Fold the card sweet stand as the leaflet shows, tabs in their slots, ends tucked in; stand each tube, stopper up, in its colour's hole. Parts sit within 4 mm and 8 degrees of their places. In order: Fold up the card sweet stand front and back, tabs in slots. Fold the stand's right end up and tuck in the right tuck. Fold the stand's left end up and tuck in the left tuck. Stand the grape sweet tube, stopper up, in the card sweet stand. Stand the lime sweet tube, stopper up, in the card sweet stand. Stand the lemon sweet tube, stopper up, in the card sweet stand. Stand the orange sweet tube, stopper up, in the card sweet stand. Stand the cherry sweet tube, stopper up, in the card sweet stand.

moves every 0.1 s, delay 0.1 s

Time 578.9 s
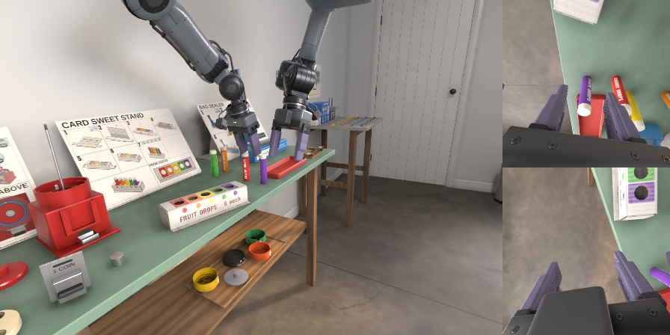C517 R519550428475594477432500573078e552490526 L496553459520596519432500573052e453455384

L498500498 B489485473
hold
hold
hold
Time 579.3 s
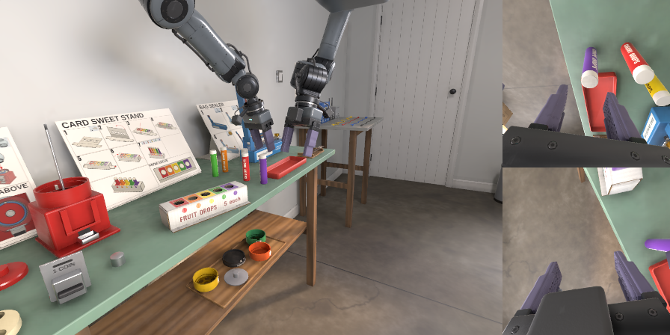C517 R526550436473594479439500579078e568489531 L506553470522596517439500579052e456455398

hold
hold
hold
L500509500
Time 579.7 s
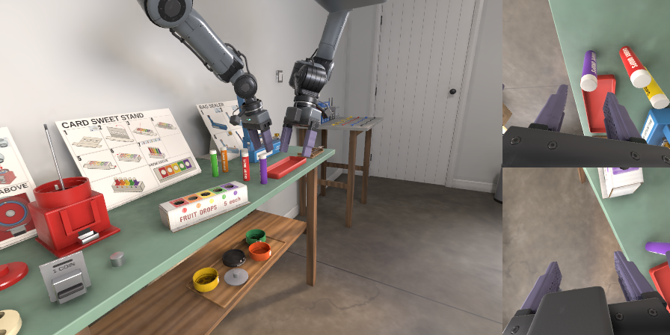C517 R525550436473594479439500579078e567490531 L505553469522596517439500579052e456455397

L500518501
L501525501
L500527500
L500523500
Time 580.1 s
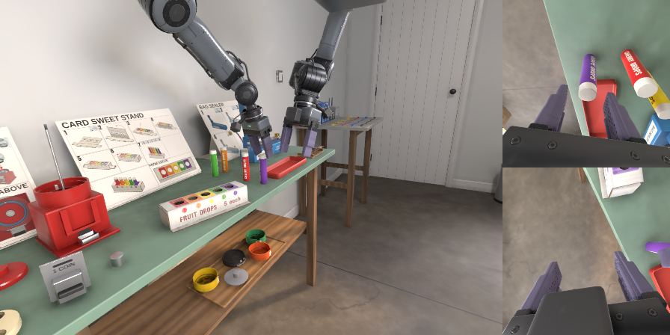C517 R525550436473594479439500579078e567490531 L505560469522596517439500579052e458458398

L500517501
L499509501
L500503500
hold
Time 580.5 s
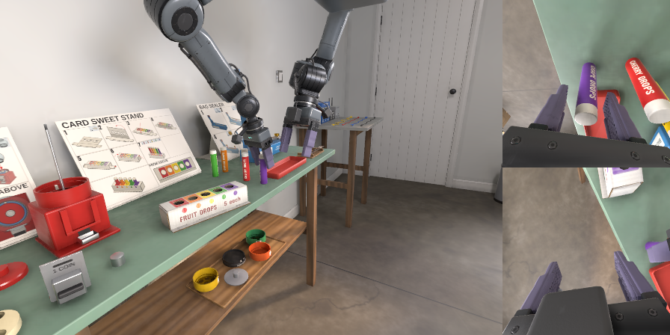C517 R525550436473594479439500579078e567490531 L505567469522596517439500579052e460462400

hold
L500500500500500500468
hold
hold
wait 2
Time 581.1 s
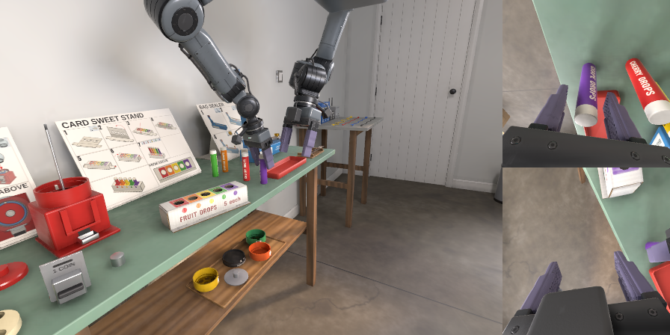C517 R525550436473594479439500579078e567490531 L505568469522596517439500579050e460462399

hold
hold
hold
L500498500
L500488500
